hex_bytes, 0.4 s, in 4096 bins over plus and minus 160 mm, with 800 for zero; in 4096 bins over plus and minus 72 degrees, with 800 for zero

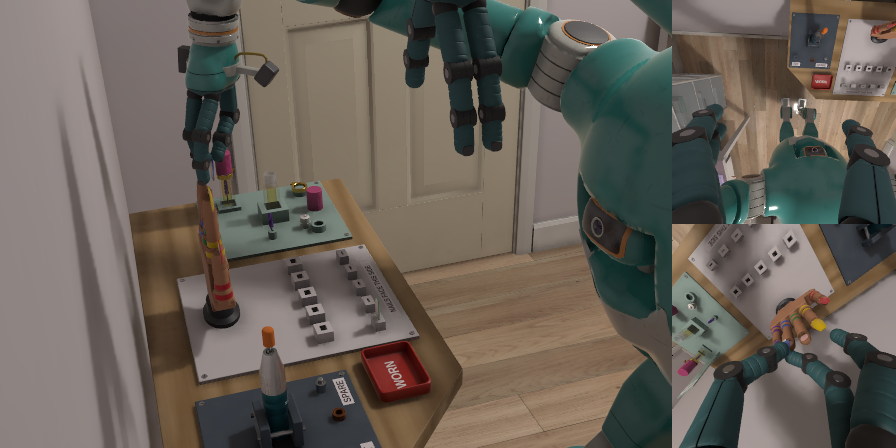R -175 463 1025, -9 100 -2, -34 -5 -94, 19, tips 0 -3 142, 12 58 147, -12 8 144. L 76 276 697, 0 100 0, -25 0 97, 126, tips 0 75 145, 12 -74 147, -12 -74 147. Base. Camera 1484, -3 49 87, 100 5 0

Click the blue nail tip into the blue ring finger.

7F58048287EC7FD817F7C800800800800800800800800800800800800800800800000800800800800800800800800800800800800
